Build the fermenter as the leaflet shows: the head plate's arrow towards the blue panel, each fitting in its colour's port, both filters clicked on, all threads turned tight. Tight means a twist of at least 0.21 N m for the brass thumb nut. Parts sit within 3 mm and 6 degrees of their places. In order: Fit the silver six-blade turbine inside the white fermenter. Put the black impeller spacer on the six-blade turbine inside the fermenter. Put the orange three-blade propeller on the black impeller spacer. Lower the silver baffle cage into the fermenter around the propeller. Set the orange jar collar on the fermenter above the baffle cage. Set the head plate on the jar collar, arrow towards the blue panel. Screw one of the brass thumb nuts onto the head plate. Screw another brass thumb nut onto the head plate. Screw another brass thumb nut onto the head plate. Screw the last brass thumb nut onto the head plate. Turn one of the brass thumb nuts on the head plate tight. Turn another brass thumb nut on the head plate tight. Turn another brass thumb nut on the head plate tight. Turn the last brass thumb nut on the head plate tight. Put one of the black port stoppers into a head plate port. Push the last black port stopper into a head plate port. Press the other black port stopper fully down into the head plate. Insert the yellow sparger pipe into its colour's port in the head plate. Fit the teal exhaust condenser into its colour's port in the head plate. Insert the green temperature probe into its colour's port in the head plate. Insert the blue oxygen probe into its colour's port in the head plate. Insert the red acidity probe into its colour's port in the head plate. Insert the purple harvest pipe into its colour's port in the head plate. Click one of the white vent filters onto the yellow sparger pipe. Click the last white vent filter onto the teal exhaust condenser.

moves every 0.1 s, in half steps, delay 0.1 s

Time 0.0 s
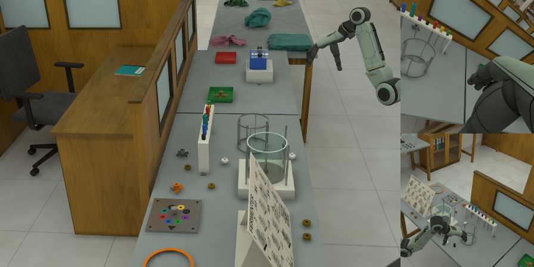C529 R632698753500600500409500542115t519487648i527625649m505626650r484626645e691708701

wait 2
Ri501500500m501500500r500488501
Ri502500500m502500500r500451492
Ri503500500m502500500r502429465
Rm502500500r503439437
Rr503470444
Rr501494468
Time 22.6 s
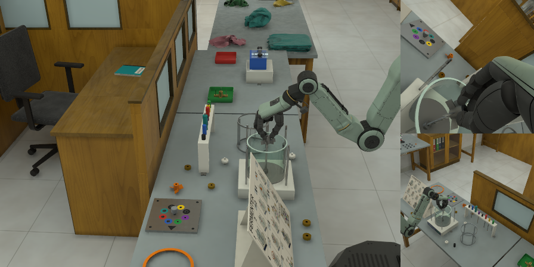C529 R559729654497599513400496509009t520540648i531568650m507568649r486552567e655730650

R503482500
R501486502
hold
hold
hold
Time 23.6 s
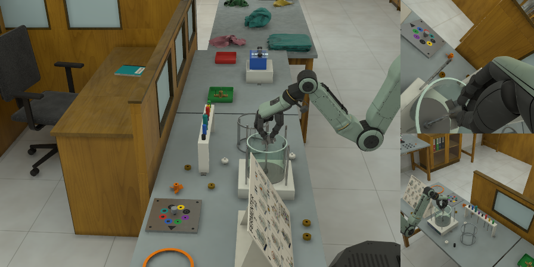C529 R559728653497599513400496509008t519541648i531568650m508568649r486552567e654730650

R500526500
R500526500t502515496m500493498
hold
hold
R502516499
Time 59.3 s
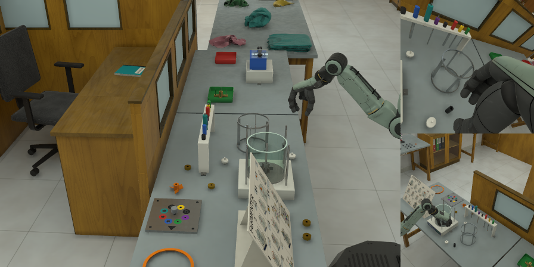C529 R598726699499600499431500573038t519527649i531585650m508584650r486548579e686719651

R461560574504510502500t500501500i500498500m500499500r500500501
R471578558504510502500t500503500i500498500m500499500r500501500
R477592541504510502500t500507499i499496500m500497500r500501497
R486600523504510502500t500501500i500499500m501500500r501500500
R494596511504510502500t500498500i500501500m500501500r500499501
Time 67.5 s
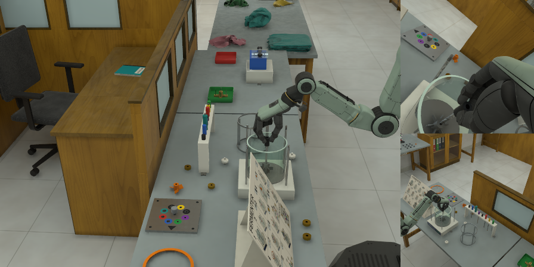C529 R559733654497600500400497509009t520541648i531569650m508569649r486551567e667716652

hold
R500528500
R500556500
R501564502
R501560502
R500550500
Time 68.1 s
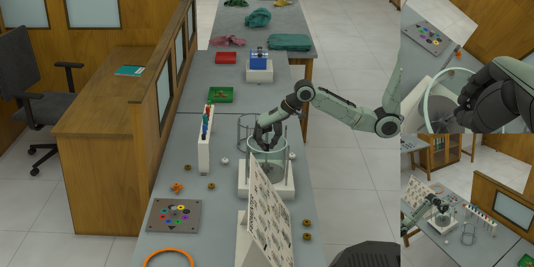C529 R559743654497600500400497509009t520541648i531569650m508569649r486551567e671717651

R500542500
R500532500
R500524500t501508498i499496499m500496499
R501514502t500503500i500499500m500499500
Rt500499500i500501500m500501500
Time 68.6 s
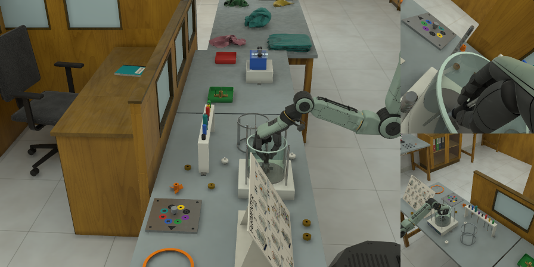C529 R559753654497600500400497509009t520541648i531569650m508569649r486551567e674718651

hold
Rt500499499m500501499
Rt500499500i500501500m500501500
Rt500497500i500503500m500503500
Rt500494500i500507499m500507500r500499503
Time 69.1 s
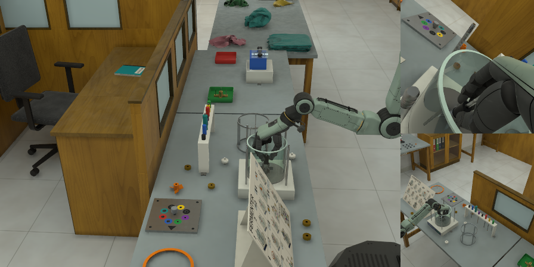C529 R559754654497600500400497509013t520539648i531571650m508571649r486551567e675718651

Rt500495500i499507500r500499506
Rt500497500i500505500r500499506
Rt500500501i500501501r500499507
Rr500499506
Rr500498505
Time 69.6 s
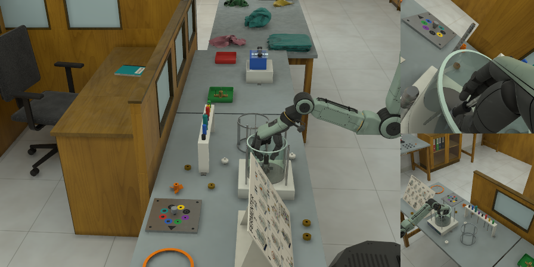C529 R559754654497600500400497509025t520534648i531578650m508578649r486550574e675718651

Rr500499503
hold
R499496498
R499472498
R500446500
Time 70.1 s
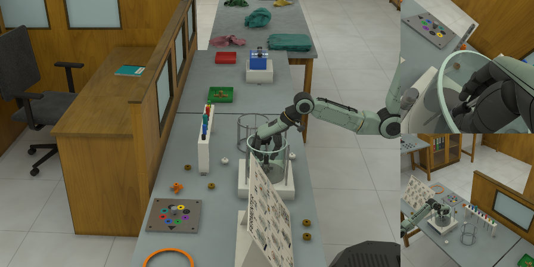C529 R559753654497600500400497509024t520534649i531578650m508578649r486548579e675718651

R500422500
R500408500
R500402500
R500402500
R499404498
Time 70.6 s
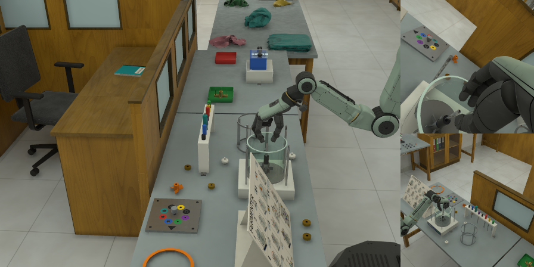C529 R559730654496600500400496509024t520534649i531578650m508578649r486548579e668716652

R499414498
R500448500
hold
R498498501
hold
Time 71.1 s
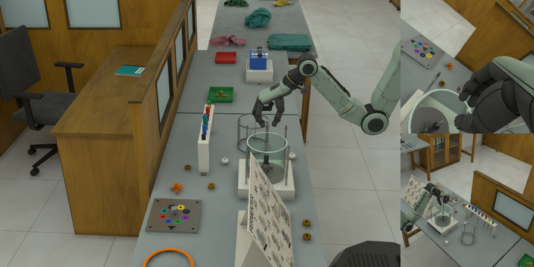C529 R559715654497600500400497509024t520534649i531578650m508578649r486548579e658714652

R500500500 B501500501
B507500504
B518500511
B531501519
B541501526
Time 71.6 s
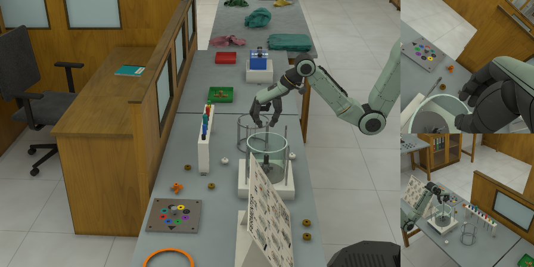C529 R555715651496600500400496506024t520534649i531578650m508578649r486548579e654714652

R490506498 B549501529
B553501531
B553501533
B549501532
B542501528
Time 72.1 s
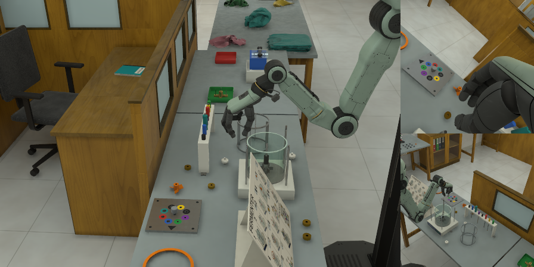C529 R527716634497600500400497494024t520534649i531578650m508578649r486548579e627714647

B533501521
B521500513
R505496503 B509500505
hold
R507496502
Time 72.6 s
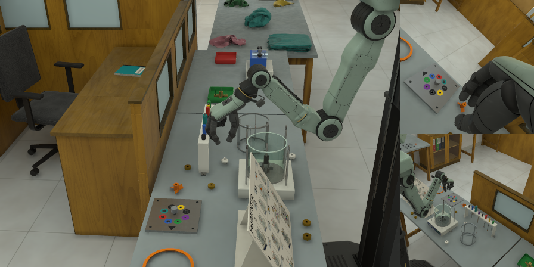C529 R515716626497600500401497489024t520534649i531578650m508578649r486548579e612714643

hold
hold
hold
hold
hold
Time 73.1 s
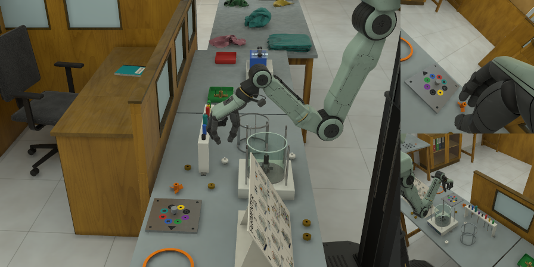C529 R515716625497600500401497489024t520534649i531578650m508578649r486548579e613714643

R481516509
R456536517
R436552527
R424560532500502500500
R421564534
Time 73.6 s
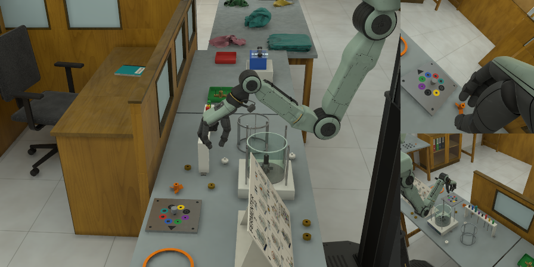C529 R505724630498600500401498489024t520534649i531578650m508578649r486548579e610713644

R421564534
R421564534
R420566533501502504500
R421568534
R424568532
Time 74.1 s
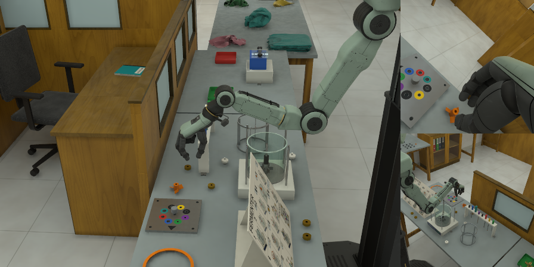C529 R483742639498600500401498490024t520534649i531578650m508578649r486548579e599708647

R433566529
R440566526500502503500i500501500
R459560517t500496500i500504500m500504501
R479552510t500493500i500507500m500507501
R493532504
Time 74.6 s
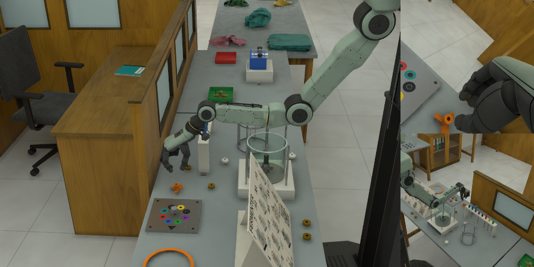C529 R468760645498600500400498491028t520533649i531580650m508580650r486549579e586701649

R498510501m500503500
hold
hold
R500526500
R500550503498500501500
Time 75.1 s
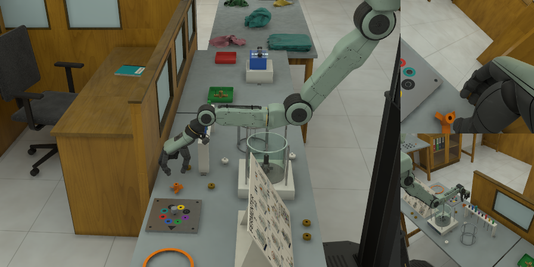C529 R468763645496600500400496491038t520528649i531585650m508584650r486548579e585700650

R501556502
R498546501
R500538500
R502530499t500504500i500497500m500498500
R502522499t500503500i500498500m500499500
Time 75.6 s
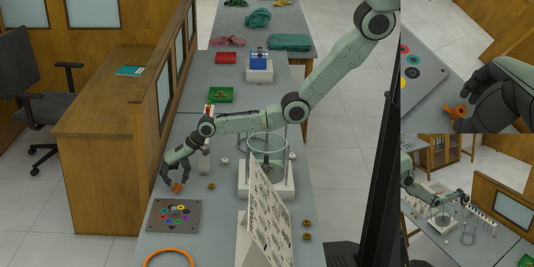C529 R468776646496600499400496491038t520528649i531585650m508584650r486549579e583699650

R500516500t500508499i499496499m500497499r500500499
Rt500502500i500498500m500498500r500500501
R500502500t500503499i500497499m500498499r500500501
Rt500508498i500495499m500496499r500500498
Rt500501500i500498500m500498500r501500500
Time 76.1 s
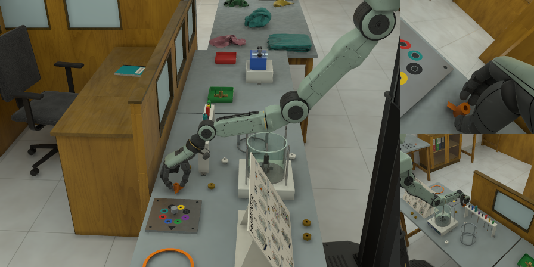C529 R468779646496600499400496491028t520534648i531580650m508581649r486548580e582698650

Rt500502501i500497501m500496501r500500501
Rt500500501i500498501m500497501r500500501
Rt500503500i500495500m500495500
Rt500504500i500494500m500495500
Rt500504500i500494500m500495500
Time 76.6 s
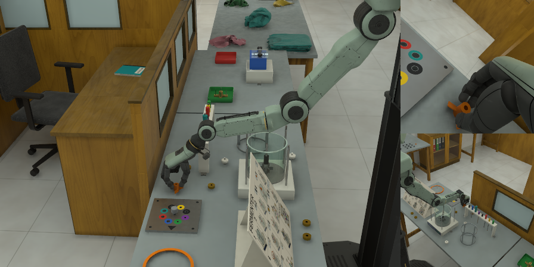C529 R468779646496600499400496491018t520538648i531575650m508575650r487549580e582698650

Rt500504500i500494500m500495500
Rt500501499i500498499m500499499
Rt500508497i499496498m500497498r500500498
Rt501516495i498494497m500494497r500500496
Rt502518495i498492498m499492497
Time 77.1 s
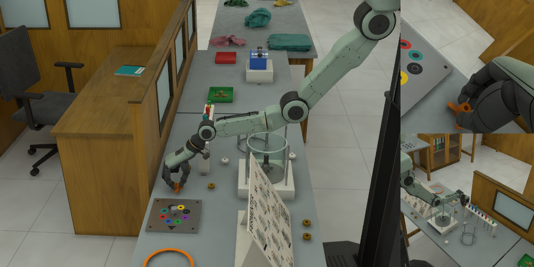C529 R468779646496600499400496491012t520540648i531571650m508572649r487549578e582698650

Ri499492498r500500496
Ri499491497r500500497
Rt501515495r500500497
Rr500501497
R500496500
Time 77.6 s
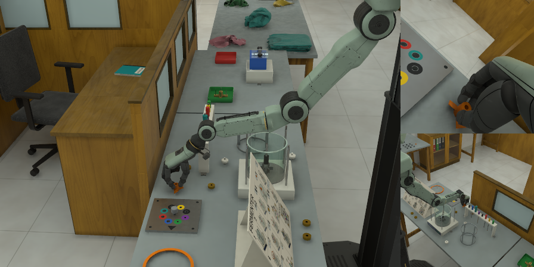C529 R468779646496600499400496491010t520542648i531570650m507572650r487549573e582698650

R503474500r500501497
R507452502500502500500
R521442503500504500500r500501497
R538442504
R549444505500504500500
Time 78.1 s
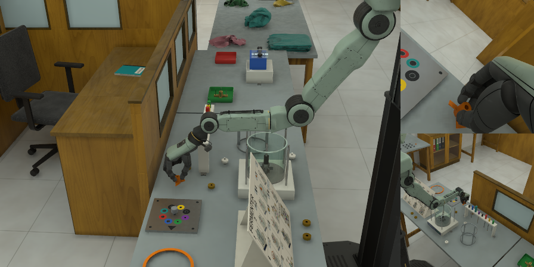C529 R471769646496600499400496493010t520542648i531570650m507572650r487550569e587702650

R555444505500506500500r500501499
R562442504
R569438506500504497500
R576436508500506497500
R578434507500506497500
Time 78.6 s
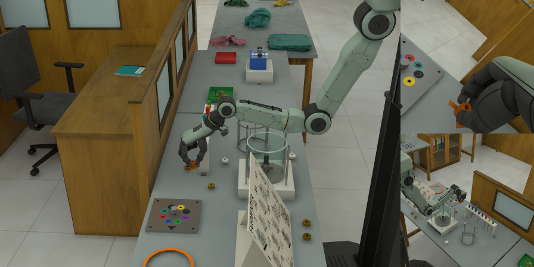C529 R488752648495600500400495497010t520542648i531570650m507572650r487551567e604711649

R578434507500506497500
R576436508500506497500
R577436509500506497500
R579436508500506497500
R578436507500506497500
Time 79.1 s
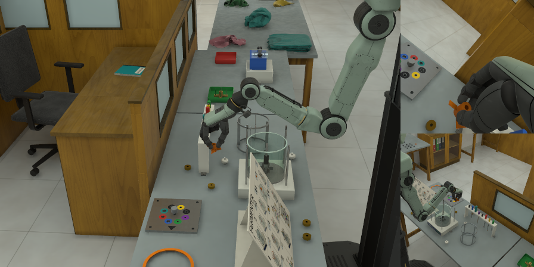C529 R509734650495600500400495503010t520542648i531570650m507572650r487551567e618715649

R575438506500506497500
R570442508500504497500
R559452507500504497500
R542464506
R521482503
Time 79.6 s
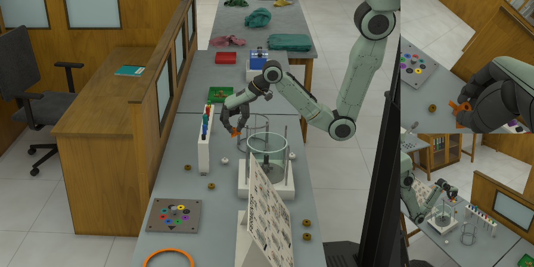C529 R528718652495600500400495508010t520542648i531570650m507572650r487551567e627717649

R506496500
hold
hold
B497500500
B487500500
